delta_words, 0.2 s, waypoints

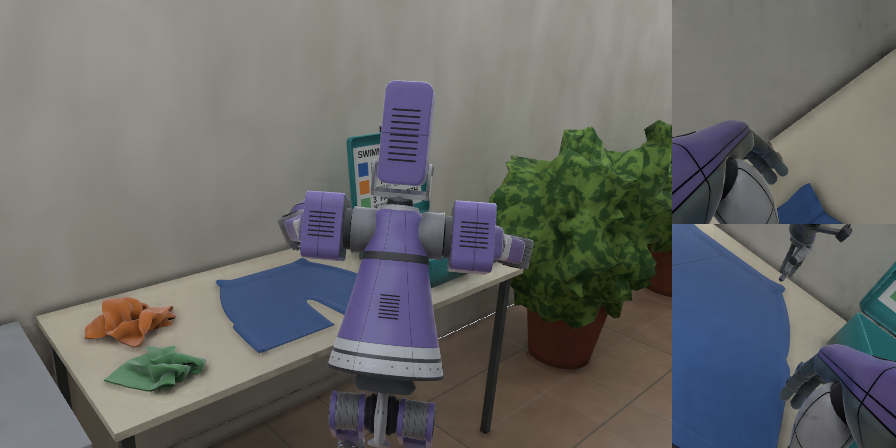R 247 860 1875, 0 100 0, -60 0 80, 57, tips 15 14 124, 21 86 126, 4 85 125, -12 85 121. L -95 861 2120, 0 100 0, 61 0 -79, 62, tips 15 -9 124, 21 -86 126, 4 -86 125, -12 -86 121. Base. Camera 922, 1 33 94, 100 -3 0

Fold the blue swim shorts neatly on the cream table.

R down 16 away 1 tipaway 0 close 6t500508500i500498500m500497500r500498500 L down 14 tipaway 0 close 6t500498500i500501500m500503500r500503500 B500500500
